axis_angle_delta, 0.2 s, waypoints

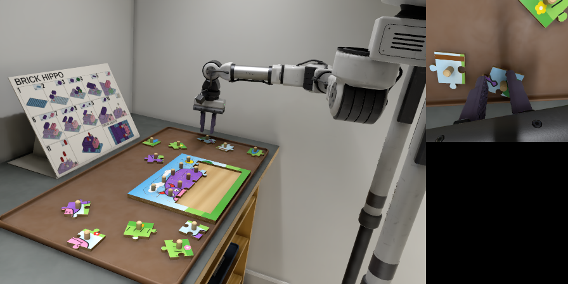R 717 -316 68, 0 -1 -100, 99 17 0, 27. Base. Camera 273 839 482, 32 -88 -35, -92 -37 10

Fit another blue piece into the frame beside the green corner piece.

position: 0.8 -2.9 -0.1; rotation: -0.95 -0.29 -0.11 0.3
base: 0.0 0.0 0.0
